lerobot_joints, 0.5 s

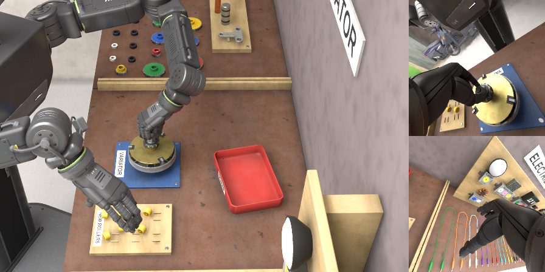R joints 140 54 -119 90 98 -72 32, 561 -308 342, 0 0 -100, 100 0 0, 81, tips 13 -10 103, 18 89 104, 3 90 105, -11 90 102, -24 88 86. L joints 104 39 -109 98 137 -77 -92, 423 105 112, 0 0 -100, 77 63 0, 7, tips 13 -25 104, 13 -54 106, 5 -36 62, -8 -34 55, -18 -33 50. Torso joints 633. Base. Camera 979 -905 1235, -27 66 -70, 92 39 1
{"right_j1.pos": 140.5, "right_j2.pos": 54.1, "right_j3.pos": -119.3, "right_j4.pos": 89.8, "right_j5.pos": 98.3, "right_j6.pos": -71.9, "right_j7.pos": 32.4, "right_grip.pos": 100, "right_thumb_x.pos": 12.5, "right_thumb_y.pos": -10.4, "right_thumb_z.pos": 103.3, "right_index_x.pos": 17.7, "right_index_y.pos": 89.0, "right_index_z.pos": 104.3, "right_middle_x.pos": 3.3, "right_middle_y.pos": 89.6, "right_middle_z.pos": 105.3, "right_ring_x.pos": -10.5, "right_ring_y.pos": 89.9, "right_ring_z.pos": 102.2, "right_little_x.pos": -23.7, "right_little_y.pos": 87.8, "right_little_z.pos": 85.8, "left_j1.pos": 103.8, "left_j2.pos": 38.7, "left_j3.pos": -109.2, "left_j4.pos": 98.3, "left_j5.pos": 136.9, "left_j6.pos": -76.8, "left_j7.pos": -92.2, "left_grip.pos": 9, "left_thumb_x.pos": 12.7, "left_thumb_y.pos": -25.2, "left_thumb_z.pos": 104.4, "left_index_x.pos": 12.7, "left_index_y.pos": -53.9, "left_index_z.pos": 105.5, "left_middle_x.pos": 5.2, "left_middle_y.pos": -36.3, "left_middle_z.pos": 62.4, "left_ring_x.pos": -8.0, "left_ring_y.pos": -34.1, "left_ring_z.pos": 55.0, "left_little_x.pos": -17.6, "left_little_y.pos": -32.6, "left_little_z.pos": 49.7, "t1.pos": 633.0, "forward.pos": 0.0, "left.pos": 0.0, "turn_left.pos": 0.0}

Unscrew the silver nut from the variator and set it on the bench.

{"right_j1.pos": 140.4, "right_j2.pos": 54.0, "right_j3.pos": -119.3, "right_j4.pos": 89.7, "right_j5.pos": 98.3, "right_j6.pos": -71.8, "right_j7.pos": 32.4, "right_grip.pos": 100, "right_thumb_x.pos": 12.5, "right_thumb_y.pos": -10.3, "right_thumb_z.pos": 103.3, "right_index_x.pos": 17.8, "right_index_y.pos": 89.0, "right_index_z.pos": 104.3, "right_middle_x.pos": 3.3, "right_middle_y.pos": 89.6, "right_middle_z.pos": 105.3, "right_ring_x.pos": -10.6, "right_ring_y.pos": 89.9, "right_ring_z.pos": 102.2, "right_little_x.pos": -23.7, "right_little_y.pos": 87.8, "right_little_z.pos": 85.8, "left_j1.pos": 115.5, "left_j2.pos": 50.6, "left_j3.pos": -121.8, "left_j4.pos": 117.4, "left_j5.pos": 123.9, "left_j6.pos": -42.0, "left_j7.pos": -42.2, "left_grip.pos": 0, "left_thumb_x.pos": 13.6, "left_thumb_y.pos": -40.2, "left_thumb_z.pos": 99.4, "left_index_x.pos": 14.7, "left_index_y.pos": -40.8, "left_index_z.pos": 100.4, "left_middle_x.pos": 5.3, "left_middle_y.pos": -36.4, "left_middle_z.pos": 57.0, "left_ring_x.pos": -8.0, "left_ring_y.pos": -34.1, "left_ring_z.pos": 50.6, "left_little_x.pos": -16.8, "left_little_y.pos": -33.6, "left_little_z.pos": 46.0, "t1.pos": 633.3, "forward.pos": 0.0, "left.pos": -0.1, "turn_left.pos": 0.0}
